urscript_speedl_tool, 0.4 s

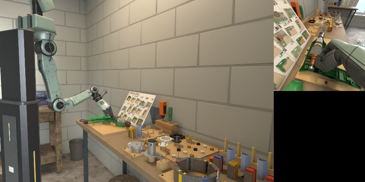R -216 357 1603, 38 87 33, 47 12 -87, 0, tips 19 44 148, 22 68 150, 8 54 76, -13 52 68. Base. Camera 431, 0 9 100, 100 -1 0

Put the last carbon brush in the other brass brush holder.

speedl(in_tool([-0.001, 0.007, 0.003, -0.02, -0.01, -0.01]), a=5)
rq_move(254)
set_thumb([0.000, 0.000, 0.000])
set_index([0.000, 0.000, 0.000])
set_middle([0.000, 0.000, 0.000])
set_ring([0.000, 0.000, 0.000])
set_base([0.000, 0.000, 0.000])
